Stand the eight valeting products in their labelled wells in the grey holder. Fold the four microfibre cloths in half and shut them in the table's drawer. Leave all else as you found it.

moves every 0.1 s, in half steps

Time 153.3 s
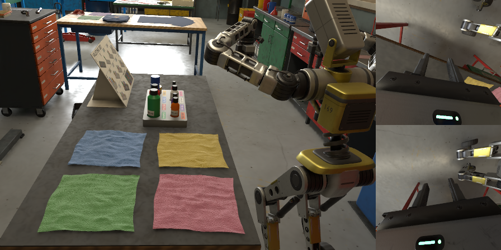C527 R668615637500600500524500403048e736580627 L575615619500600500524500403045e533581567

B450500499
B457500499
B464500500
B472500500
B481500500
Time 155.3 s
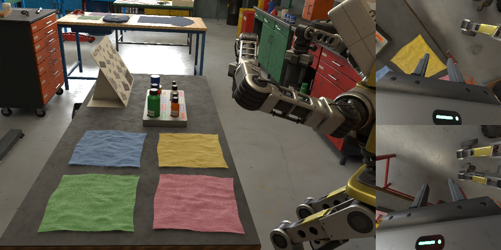C527 R627615588500600500572500430048e694580614 L557616523500600500572500430045e551581458

B483499566
L501500502 B485499559
B486499550
R503500501 L501500502 B489499540
B492500529
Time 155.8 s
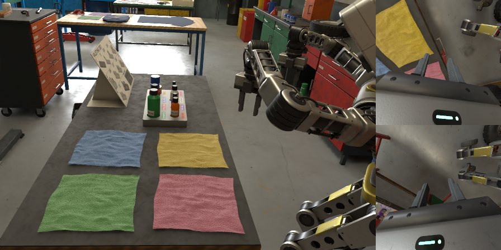C527 R616615574500600500583500445048e675580611 L559615498500600500583500445045e567581429

L499500503 B496500518
R501500502 L500500504
B500500501
B499500501
L499500498 B498500504
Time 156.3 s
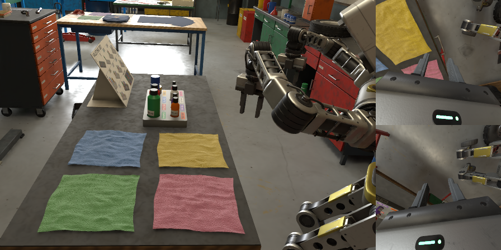C527 R614615572500600500585500448048e672580610 L560615494500600500585500448045e570581426

B498500506
B498500507
B498500508
B498500510
B497500511
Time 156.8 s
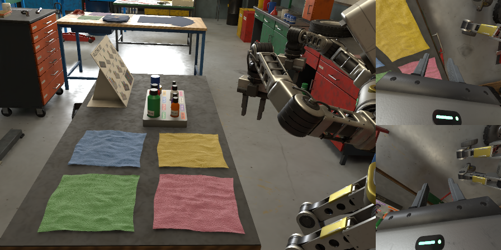C527 R613615569500600500587500450048e670580610 L561615489500600500587500450045e573581422

B497500512
B496500513
B496500514
B496500515
B496500516
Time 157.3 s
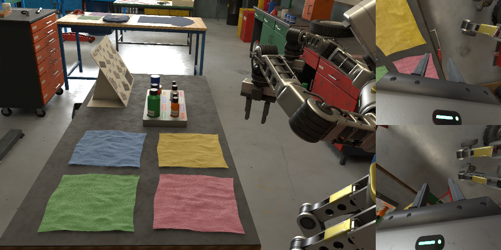C527 R610615565500600500589500455048e665580608 L563615482500600500589500455045e578581416

B496500517
B495500517
B495500517
B495500517
B496500518
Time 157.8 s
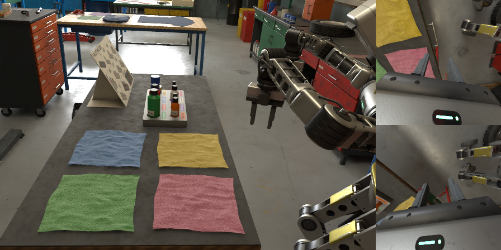C527 R608615559500600500592500461048e660580606 L566615473500600500592500461045e586581408

B496500518
B495500517
B495500517
B495500517
B496500516
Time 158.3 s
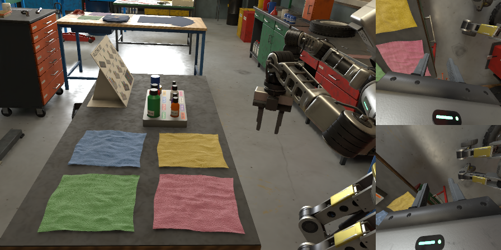C527 R606615553500600500594500467048e654580603 L569615465500600500594500467045e593581401

B496500515
B496500515
B496500514
B497500513
B497500511
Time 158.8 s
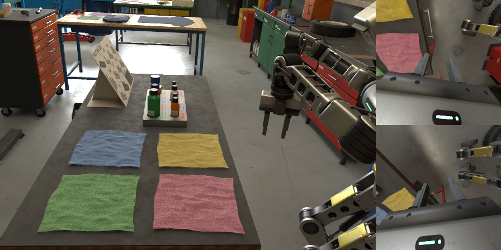C527 R604615548500600500596500472048e650580600 L572615458500600500596500472045e600581395

B497500510
B497500509
B498500508
B499500506
B499500505
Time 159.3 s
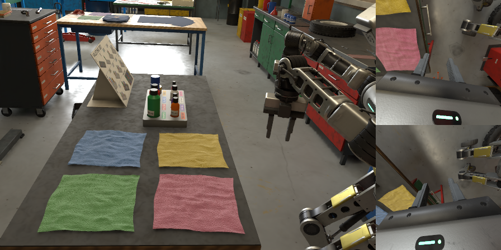C527 R603615545500600500597500475048e647580599 L574615454500600500597500475045e604581392

hold
B499500502
hold
hold
hold
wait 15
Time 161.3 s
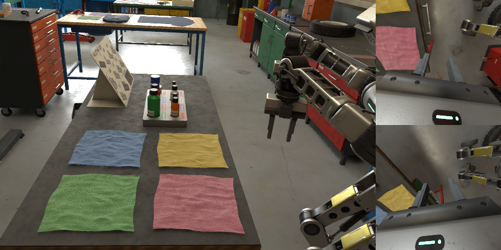C527 R603615545500600500597500475048e647580598 L575615454500600500597500475045e605581392

L500510504501498502496
L501522508501496506500
L503542516500494511496
L504558523502492514500
L502570528502490519500
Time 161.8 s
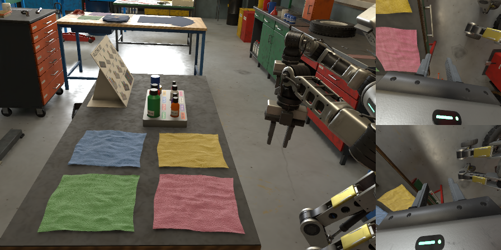C527 R603615545500600500597500475048e647580598 L575622456494600500598506479037e605584391

L503574531503490521500
L504576533504490523500
L505576531504490523500e488520512
L505576531503488521500e484516518
L503576531503488521500
